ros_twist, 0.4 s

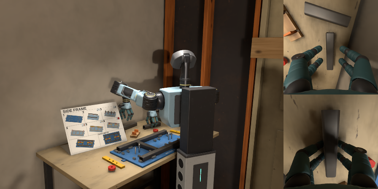R 532 7 870, 0 0 -100, -97 -26 0, 25, tips 18 -20 130, 19 21 131, -19 21 131, -19 -21 131. L 573 221 945, 0 0 -100, 86 51 0, 42, tips 18 29 131, 19 -29 131, -19 -29 131, -19 30 131. Base. Camera -1319 858 1531, 91 -37 -19, -38 -93 1

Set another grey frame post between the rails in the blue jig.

right_twist: {linear: {x: -0.106, y: -0.018, z: 0.073}, angular: {x: -0.01, y: 0.01, z: 0.63}}
right_gripper: {position: 0.010}
right_thumb: {thumb_x: 0.000, thumb_y: 0.000, thumb_z: 0.000}
right_index: {index_x: 0.000, index_y: 0.000, index_z: 0.000}
right_middle: {middle_x: 0.000, middle_y: 0.000, middle_z: 0.000}
right_ring: {ring_x: 0.000, ring_y: 0.000, ring_z: 0.000}
left_twist: {linear: {x: 0.000, y: 0.000, z: 0.000}, angular: {x: 0.00, y: 0.00, z: 0.00}}
left_gripper: {position: 0.042}
left_thumb: {thumb_x: 0.000, thumb_y: 0.000, thumb_z: 0.000}
left_index: {index_x: 0.000, index_y: 0.000, index_z: 0.000}
left_middle: {middle_x: 0.000, middle_y: 0.000, middle_z: 0.000}
left_ring: {ring_x: 0.000, ring_y: 0.000, ring_z: 0.000}
cmd_vel: {linear: {x: 0.000, y: 0.000}, angular: {z: 0.000}}
